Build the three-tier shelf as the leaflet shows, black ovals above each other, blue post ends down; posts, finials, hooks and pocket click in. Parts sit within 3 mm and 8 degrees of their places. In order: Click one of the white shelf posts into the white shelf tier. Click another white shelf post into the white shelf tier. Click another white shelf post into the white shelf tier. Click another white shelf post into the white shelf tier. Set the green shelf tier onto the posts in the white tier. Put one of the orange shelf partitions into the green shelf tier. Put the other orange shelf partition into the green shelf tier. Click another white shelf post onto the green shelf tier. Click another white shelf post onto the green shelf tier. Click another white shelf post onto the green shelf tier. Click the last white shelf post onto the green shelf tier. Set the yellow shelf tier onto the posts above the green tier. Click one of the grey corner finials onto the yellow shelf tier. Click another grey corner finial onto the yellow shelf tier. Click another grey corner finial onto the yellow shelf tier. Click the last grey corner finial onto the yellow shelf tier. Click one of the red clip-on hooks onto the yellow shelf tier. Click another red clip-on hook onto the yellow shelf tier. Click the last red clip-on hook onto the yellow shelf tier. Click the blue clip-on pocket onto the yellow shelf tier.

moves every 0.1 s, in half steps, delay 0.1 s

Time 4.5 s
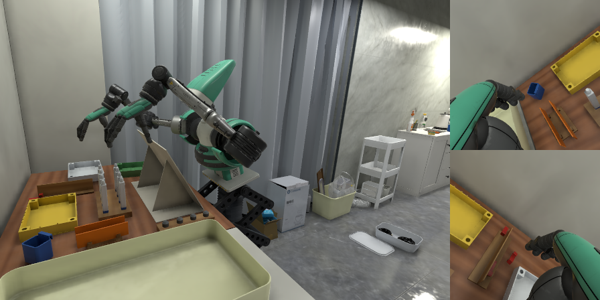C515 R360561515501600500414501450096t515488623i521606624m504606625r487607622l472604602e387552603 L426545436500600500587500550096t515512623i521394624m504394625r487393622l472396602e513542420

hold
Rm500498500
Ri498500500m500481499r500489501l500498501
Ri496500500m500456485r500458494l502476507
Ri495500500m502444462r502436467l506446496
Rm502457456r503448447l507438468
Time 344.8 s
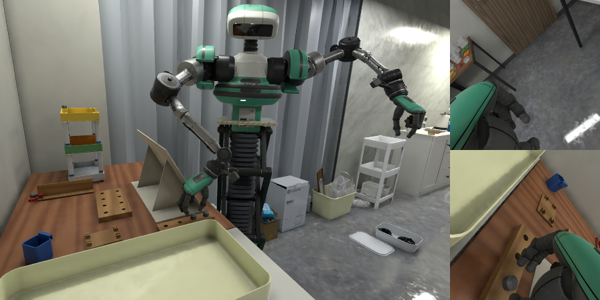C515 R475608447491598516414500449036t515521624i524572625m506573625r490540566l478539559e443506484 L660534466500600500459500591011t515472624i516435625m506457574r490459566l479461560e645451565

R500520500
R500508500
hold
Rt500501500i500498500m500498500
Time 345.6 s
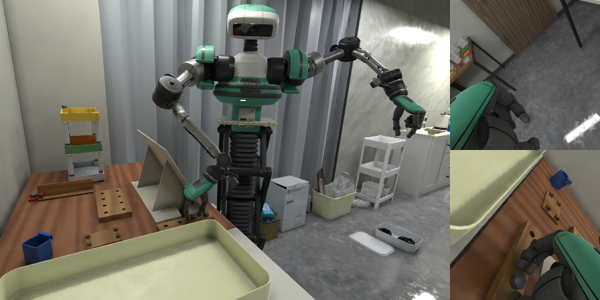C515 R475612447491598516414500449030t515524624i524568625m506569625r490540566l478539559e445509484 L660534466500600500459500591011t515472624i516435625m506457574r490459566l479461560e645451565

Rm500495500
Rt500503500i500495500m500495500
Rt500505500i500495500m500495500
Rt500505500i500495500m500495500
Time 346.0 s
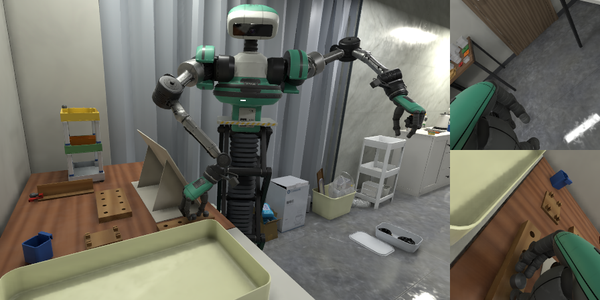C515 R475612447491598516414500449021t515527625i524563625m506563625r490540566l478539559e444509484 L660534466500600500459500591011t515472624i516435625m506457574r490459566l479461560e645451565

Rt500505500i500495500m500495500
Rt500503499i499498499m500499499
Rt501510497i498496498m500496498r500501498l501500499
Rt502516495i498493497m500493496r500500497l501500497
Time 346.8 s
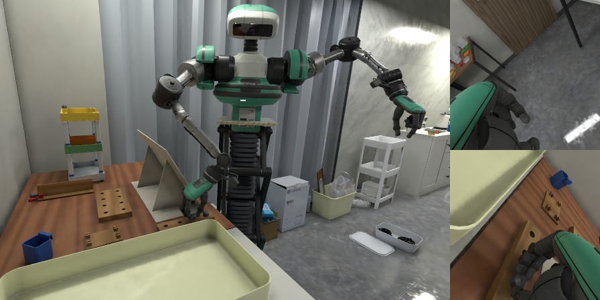C515 R475612447491598516414500449014t515531624i524560625m506560625r490540562l479540556e444509484 L660534466500600500459500591011t515472624i516435625m506457574r490459566l479461560e645451565

Ri498491497r500500497l500501498
hold
Rm499492497r500501497l500501498
R500486500
R500464498
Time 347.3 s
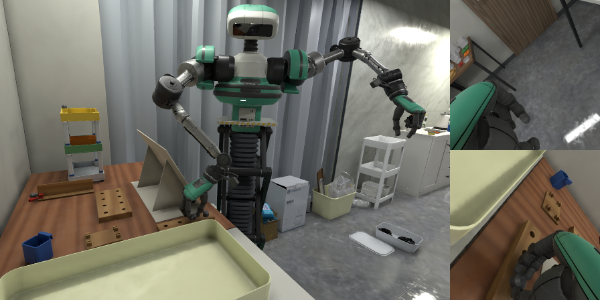C515 R475612447491598516414500449014t515530624i524559625m506560625r490540559l479541554e444509484 L660534466500600500459500591011t515472624i516435625m506457574r490459566l479461560e645451565

R495442484502502500500r499501498l500501498
R485428463
R468426442
R447436430t502517495r500502499
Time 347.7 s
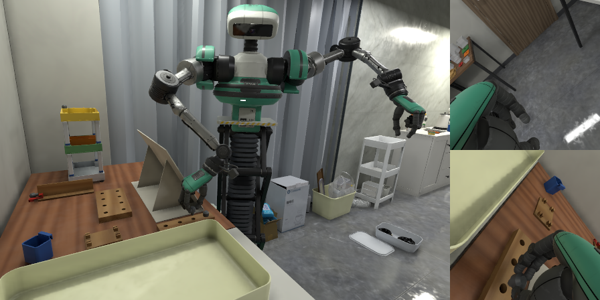C515 R473602444491598517414500450014t515530624i524559625m506560625r490541557l478542551e441503483 L660534466500600500459500591011t515472624i516435625m506457574r490459566l479461560e645451565

R425446431500502500500
R410450445
R399450465500504500500
R393452484
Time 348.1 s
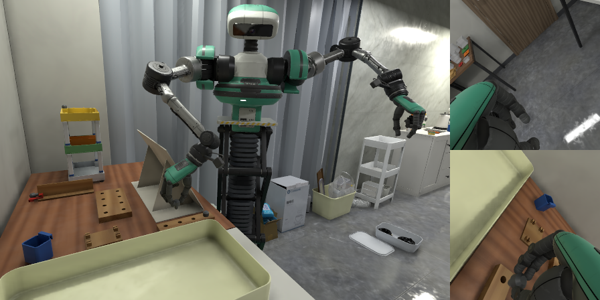C515 R462591432491598517413501450014t515530624i524559625m506560625r490543556l478542551e434495484 L660534466500600500459500591011t515472624i516435625m506457574r490459566l479461560e645451565

R390452502498504500500
R391452516498504500500
R396452528500504500500e434466559
R396454536500504502500e440466561
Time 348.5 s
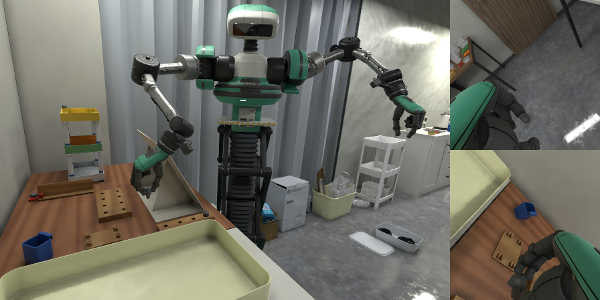C515 R438580430492598516412501453014t515530624i524559625m506560625r490543556l478542551e421488493 L660534466500600500459500591011t515472624i516435625m506457574r490459566l479461560e645451565

R399452542500506502500
R401456549502506500500
R404452553502508500500
R404454555500508500500
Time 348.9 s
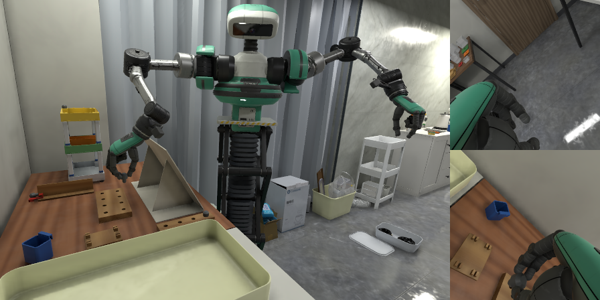C515 R418571437492598517410500456014t515530624i524559625m506560625r490543556l478542551e408482508 L660534466500600500459500591011t515472624i516435625m506457574r490459566l479461560e646451565

R406454559500508500500
R408456563500508500500
R411456565502508500500
R411456567502508500500
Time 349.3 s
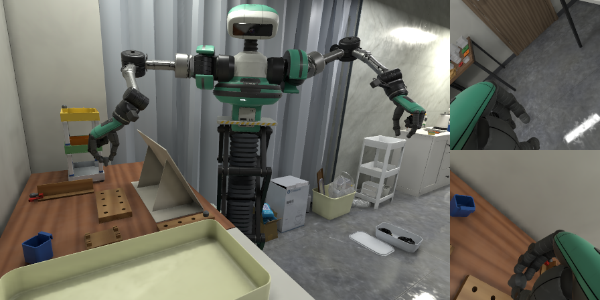C515 R401562448493598517408501460014t515530624i524559625m506560625r490543556l478542551e400482527 L660534466500600500459500591011t515472624i516435625m506457574r490459566l479461560e646451565

R413454567500510502500
R415456571500510502500
R415456571500510500500
R415456573502510500500e506522578
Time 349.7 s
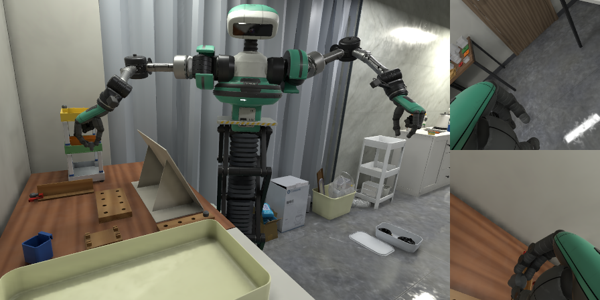C515 R381552463494598517406500466014t515530624i524559625m506560625r490543556l478542551e397484546 L660534466500600500459500591011t515472624i516435625m506457574r490459566l479461560e646451565

R417456574502512500500
R419458576500512500500
R419458576500512500500
R420458578500512502500e514514549
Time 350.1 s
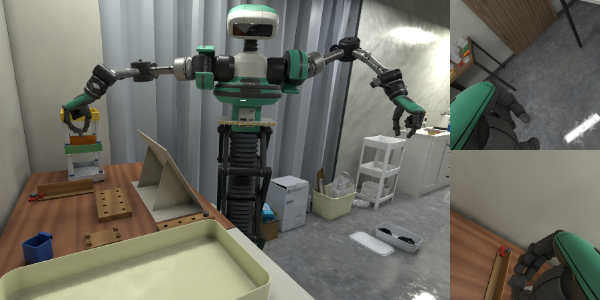C515 R364543477496598518404501474014t515530624i524559625m506560625r490543556l478542551e399488561 L660534466500600500459500591011t515472624i516435625m506457574r490459566l479461560e645451565

R420458578502512502500e513514541
R422458580500514500500e513512535
R424460580502514500500e510508527
R424460582500514500500e508504521
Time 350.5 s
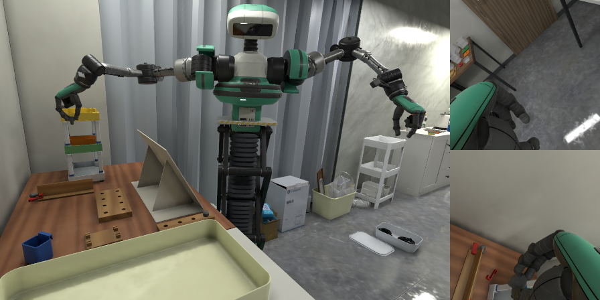C515 R349536491497598519402500481014t515530624i524559625m506560625r490543556l478542551e401491570 L660534466500600500459500591011t515472624i516435625m506457574r490459566l479461560e646451565

R424462582500514502500e507502519
R424464584500516502500e505500514
R434472577500514502500e503500508
R446484562500512500500
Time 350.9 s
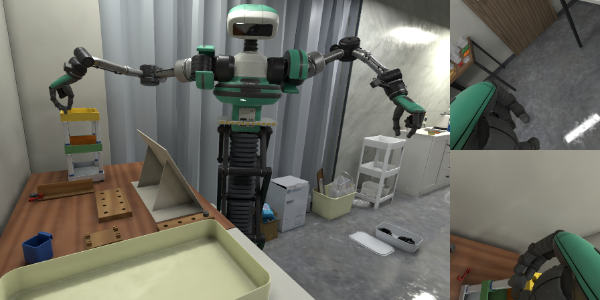C515 R332527510499598518400501492014t515530624i524559625m506560625r490543556l478542551e403491574 L660534466500600500459500591011t515472624i516435625m506457574r490459566l479461560e645451565

R465492541500508500500
hold
R496500504
R502500500502500502500
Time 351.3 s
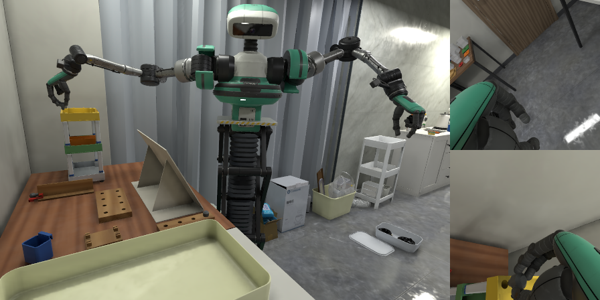C515 R324525519501598518400501498014t515530624i524559625m506560625r490543556l478542551e403491575 L660534466500600500459500591011t515472624i516435625m506457574r490459566l479461560e646451565

hold
hold
R500508500498500502500
R502514500498500506500
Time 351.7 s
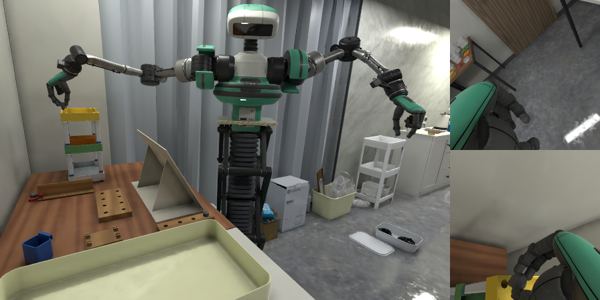C515 R324525519500598519400500498014t515530624i524559625m506560625r490543556l478542551e403491575 L660534466500600500459500591011t515472624i516435625m506457574r490459566l479461560e646451565

R502518500
R502516500
R500516500
R500516500
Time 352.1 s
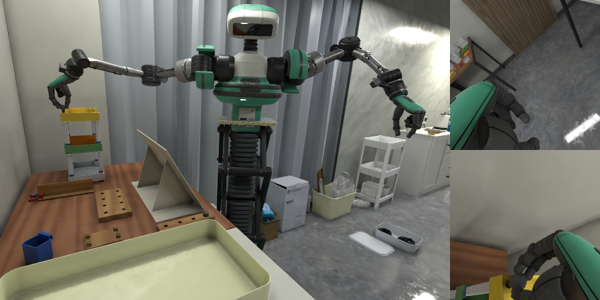C515 R324528519497598519400498498014t515530624i524559625m506560625r490543556l478542551e404491576 L660534466500600500459500591011t515472624i516435625m506457574r490459566l479461560e646451565

R500510500
R500504500
hold
hold
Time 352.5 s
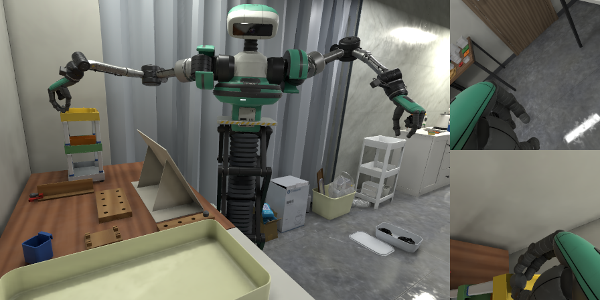C515 R324530519497598519400498498014t515530624i524559625m506560625r490543556l478542551e404491577 L660534466500600500459500591011t515472624i516435625m506457574r490459566l479461560e646451565

R500510500t502520493i497489496m500490496
R500520500t504531487i497484493m499485492r500500501e502512500
R500526500t504534485i496482493m499484492e502508502
R500528500t505535484i497482492m499483491e502506502
R498528502r500500499
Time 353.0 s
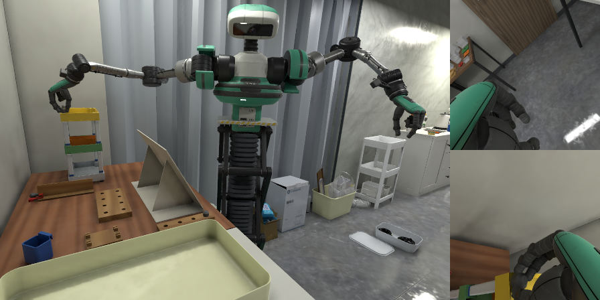C515 R324532519497598518400497498013t515531624i524559625m505559625r490543556l478542551e404492577 L660534466500600500459500591011t515472624i516435625m506457574r490459566l479461560e645451565

Ri497482493
hold
hold
hold
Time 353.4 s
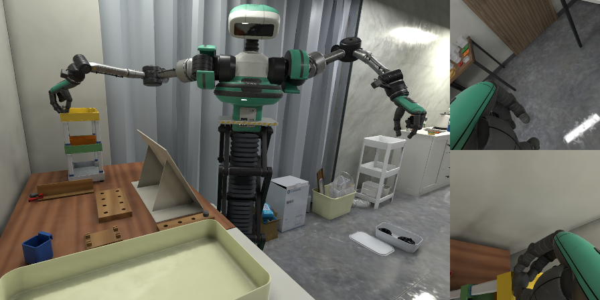C515 R325532518497598518400497498011t513533623i524559625m502559625r490543556l478542551e404492576 L661535466499600500459500591011t515472624i516435625m506457574r490459566l479461560e646451565

R496514504
R496504504
R494496502
R496490502
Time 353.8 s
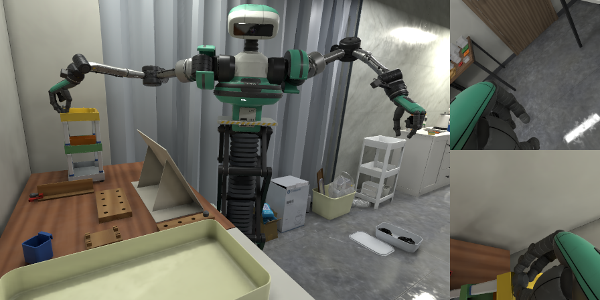C515 R325532518497598518400498498011t514533623i524559625m502559625r490543556l478542551e404492577 L660534466500600500459500591011t515472624i516435625m506457574r490459566l479461560e646451565

R498490502
hold
hold
hold
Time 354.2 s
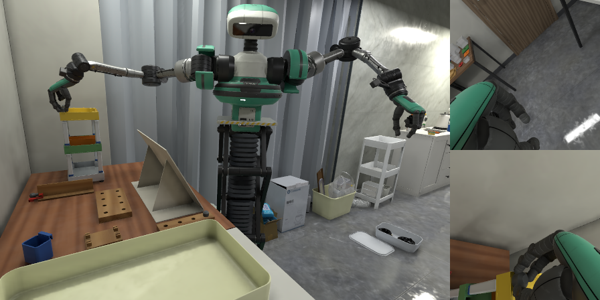C515 R324531519497598518400498498011t514533623i524559625m502559625r490543556l478542551e404492577 L660534466500600500459500591011t515472624i516435625m506457574r490459566l479461560e645451565

hold
R500504500t505536482i496480491m503481490
R500508500t504530487i497484494m503484492
R500508502t501510497i499495498m502495498
Rt500499500i499501500m501502500
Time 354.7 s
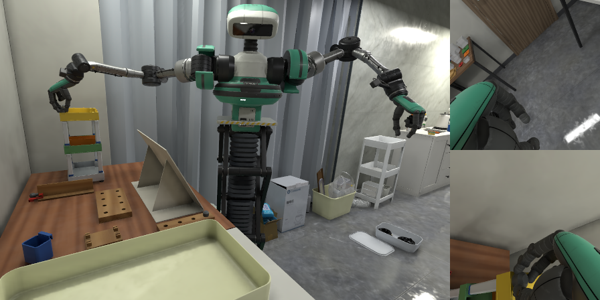C515 R324531519497598518400498498010t514533623i525559625m501558624r490543556l478542551e404492577 L660534466500600500459500591011t515472624i516435625m506457574r490459566l479461560e646451565

Rt500499500i499501500m499502500
Rt500498500i499501500m499502500
Rt500498500i499502500m499502500
Rt500495500i500507500m500506500r500499501l500499501
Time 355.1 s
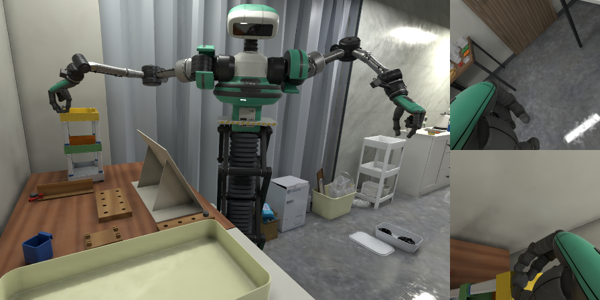C515 R324532519497598518400498498016t514531624i525561626m502561625r490543556l478542551e404492577 L660534466500600500459500591011t515472624i516435625m506457574r490459566l479461560e646451565

Rt501489500i500513499m502511500r500499502
Rt501488500i499511499m502509500r500498506l501498505
Rt501489501i499505500m503506500r500499504l501499504
Rt500497501r500497504l501498504
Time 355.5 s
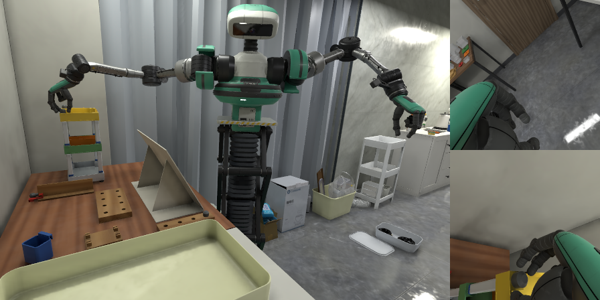C515 R324532519498598519400498498034t515522623i524572625m503571625r490541558l478540552e404492577 L660534466500600500459500591011t515472624i516435625m506457574r490459566l479461560e646451565

Rt500502500m502501500r500498503l501498503
Rt500504500i500499500r500499503
Rt500504500m501500500r500500502l500500502
hold
Rr500501502
R500488500l500501501
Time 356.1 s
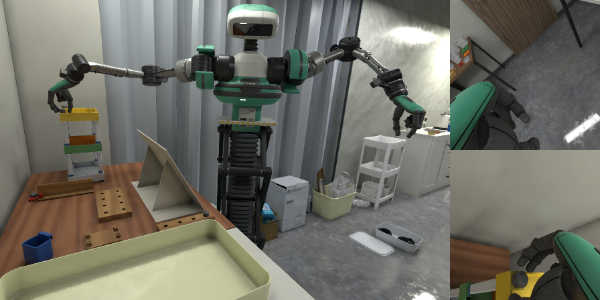C515 R324532519498598518400498498037t515521624i524573625m506573625r490539564l479538558e404492577 L660534466500600500459500591011t515472624i516435625m506457574r490459566l479461560e646451565

R500464500e500502498
R513456491500496500500
R532470476498488500500
R557490458496482498500
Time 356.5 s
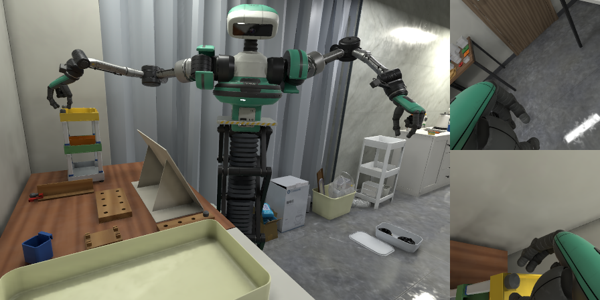C515 R325527518497598518400498497036t515522624i524572625m506573625r490540566l479539559e404492576 L660534466500600500459500591011t515472624i516435625m506457574r490459566l479461560e646451565

R578504444496476498500t500499500e511512519
R591512435496472498500e511514517
R595518433496472498500e509512513
R597518433494472496500e507508510
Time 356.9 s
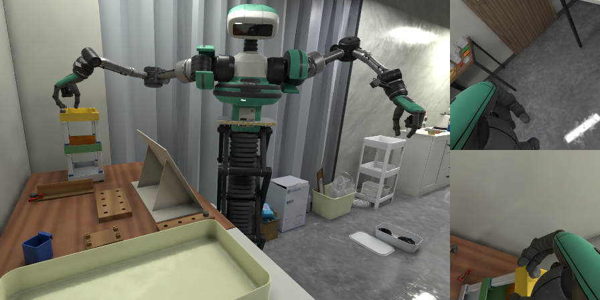C515 R337526510495599516401498484036t515522624i524572625m506573625r490540566l479539559e406493580 L660534466500600500459500591011t515472624i516435625m506457574r490459566l479461560e645451565

R598520437496472496500e504508506
R598518437496474496500e500504498
R600516436496474496500e498504494
R600516436496476496500e493500488
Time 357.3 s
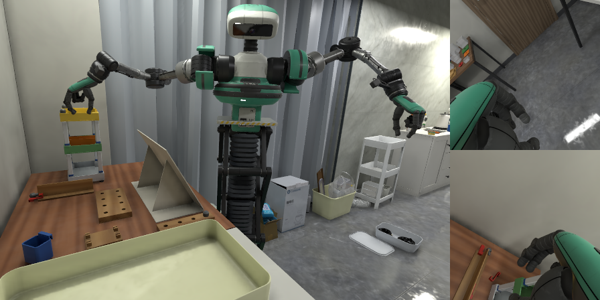C515 R359530495494599511407498464037t515521624i524572625m506573625r490540566l479539559e407495581 L660534466500600500459500591011t515472624i516435625m506457574r490459566l479461560e645451565

R600516438496476496500e491498483
R600516440496478496500e488498475
R602512440496478496500e484490469
R602512442498478496500e481490459
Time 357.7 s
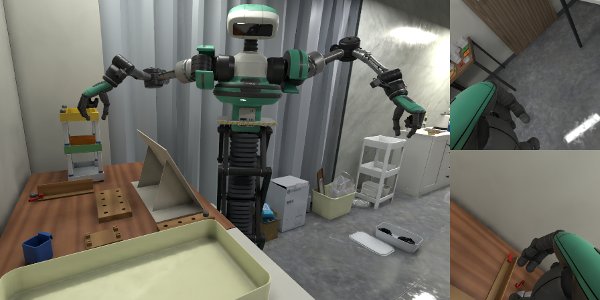C515 R380534483494600507414498449037t515521624i524572625m506573625r490540566l479539559e405494578 L660534466500600500459500591011t515472624i516435625m506457574r490459566l479461560e646451565

R604514444498480496500e479488455
R604510444496480496500e480486445
R604510446498482496500e477480440
R606508448498482496500e479476429
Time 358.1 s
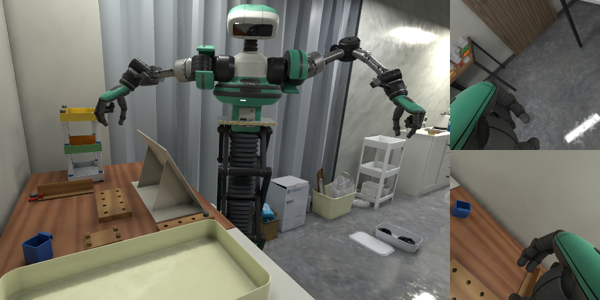C515 R401536472495600505422499437037t515521624i524572625m506573625r490540566l479539559e401492568 L660534466500600500459500591011t515472624i516435625m506457574r490459566l479461560e645451565

R607510452498482496500e484478421
R609508454498484496500
R607506454498486498500
R611510458498486498500
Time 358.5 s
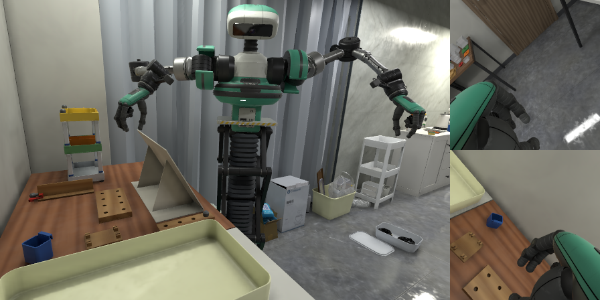C515 R422538462496600503430499428037t515521624i524572625m506573625r490540566l479539559e397487552 L660534466500600500459500591011t515472624i516435625m506457574r490459566l479461560e645451565

R611510460498486496500
R612512464498486496500
R612514468498488496500
R614520475498488498500e538470389
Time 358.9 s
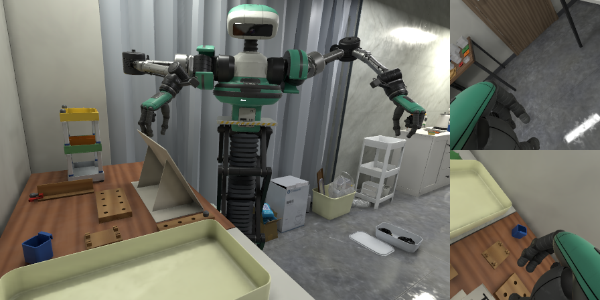C515 R445541454497600502438500422037t515521624i524572625m506573625r490540566l479539559e399480530 L660534466500600500459500591011t515472624i516435625m506457574r490459566l479461560e645451565

R613528482500488498500e552474388
R605542488500490498500
R596562497500492498500
R580580502498492498500
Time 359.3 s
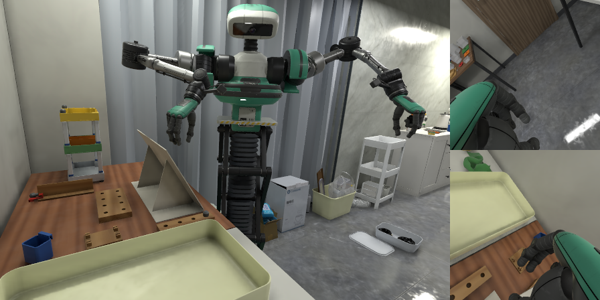C515 R467547450498600501444500417037t515521624i524572625m506573625r490540566l479539559e409475508 L660534466500600500459500591011t515472624i516435625m506457574r490459566l479461560e646451565

R565594507498492498500
R547604511498494498500
R531610512500494498500
R519614511500494498500e538552471
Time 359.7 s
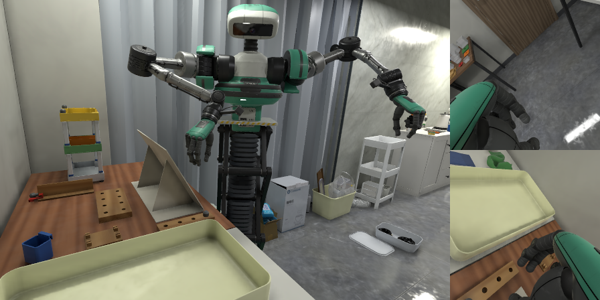C515 R481565451499600500448500415037t515521624i524572625m506573625r490540566l479539559e420482494 L660534466500600500459500591011t515472624i516435625m506457574r490459566l479461560e646451565

R513616509e534554477
R506616506498498498500e533558484
R504610504498498498500e535558487
R500594502
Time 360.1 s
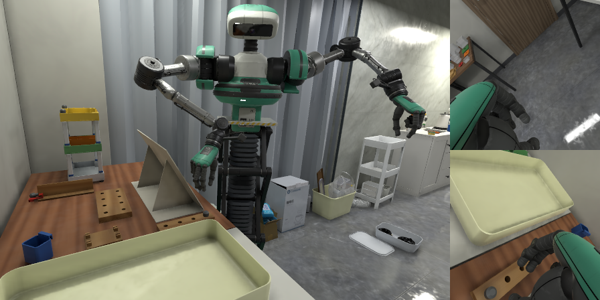C515 R485588453500600500450500413037t515521624i524572625m506573625r490540566l479539559e427493489 L660534466500600500459500591011t515472624i516435625m506457574r490459566l479461560e645451565

R500568502500498500500
R498540500
R498518500
hold
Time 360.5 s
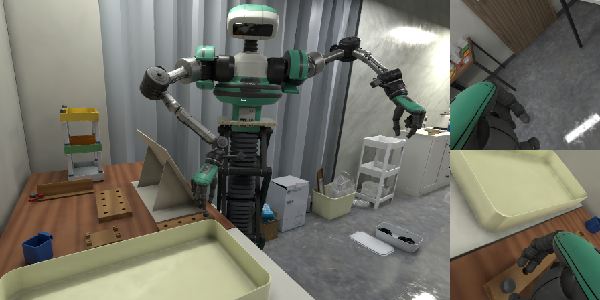C515 R485603453500600500451500413037t515521624i524572625m506573625r490540566l479539559e433501487 L660534466500600500459500591011t515472624i516435625m506457574r490459566l479461560e645451565

hold
R500498500
R500500500
R502512500
R502526500
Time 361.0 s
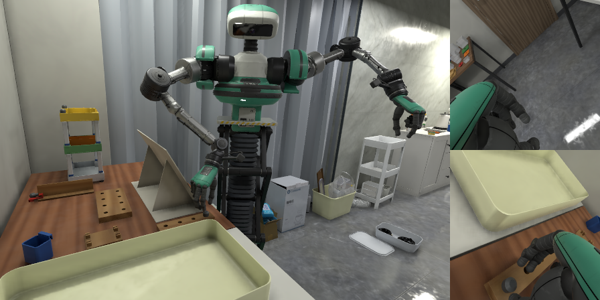C515 R485604453500600500451500413037t515521624i524572625m506573625r490540566l479539559e433502487 L660534466500600500459500591011t515472624i516435625m506457574r490459566l479461560e645451565

R502530500
R500528502
R500516500498500500500
hold
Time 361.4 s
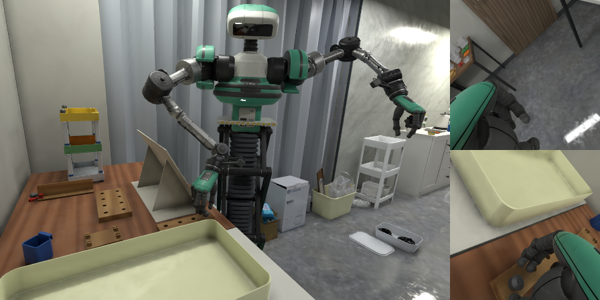C515 R486610453500600500451500413037t515521624i524572625m506573625r490540566l479539559e435505487 L660534466500600500459500591011t515472624i516435625m506457574r490459566l479461560e645451565

R500500500
Rt500503500i500497500m500498500
Rt500505500i500495500m500495500
Ri500495500
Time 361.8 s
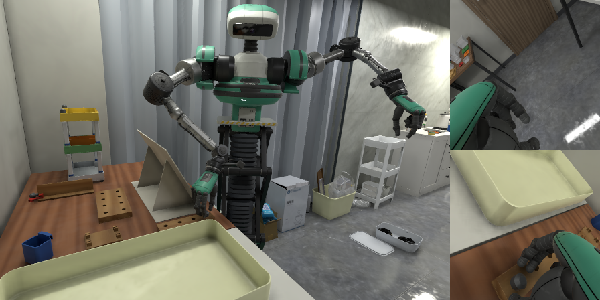C515 R486610453500600500451500413036t515521624i524572625m506572625r490540566l479539559e435506487 L660534466500600500459500591011t515472624i516435625m506457574r490459566l479461560e645451565

Rt500504500i500495500m500495500
Rt500504500i500495500m500495500
Rt500504500i500495500m500495500
Rt500504500i500495500m500495500
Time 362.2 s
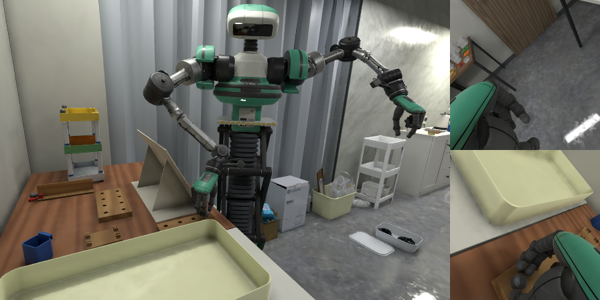C515 R486610453500600500451500413025t515526624i524566625m506567625r490540566l479539559e435506487 L660534466500600500459500591011t515472624i516435625m506457574r490459566l479461560e645451565

Rt500504500i500495500m500495500
Rt500504500i500495500m500495500
Rt500499500i500494500m500501500
Rt500501500i500499500m500499500
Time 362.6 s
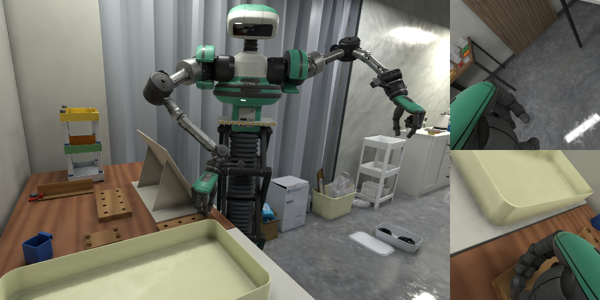C515 R486610453500600499451500413015t515530625i524560626m506561626r490540566l479539559e435506487 L660534466500600500459500591011t515472624i516435625m506457574r490459566l479461560e645451565

Rt500508497i499497498m500496498r500500499
Rt501515496i499495497m500493497r500500497l501500497
Rt501510497i499496498m500496498
Rt501507499r500500497
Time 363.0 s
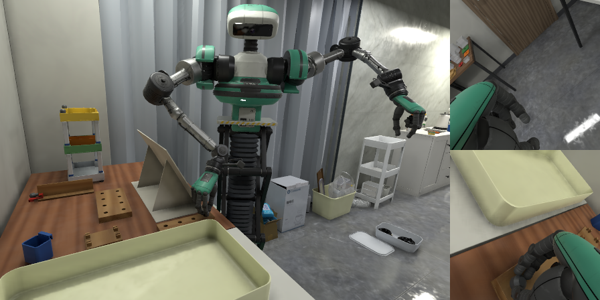C515 R486610453500600500451500413013t515531624i524558625m506560625r490540565l479539559e435506487 L660534466500600500459500591011t515472624i516435625m506457574r490459566l479461560e645451565

Ri500498500r500500497l500500498
Rl500501498
Rr500501498
Ri499498499
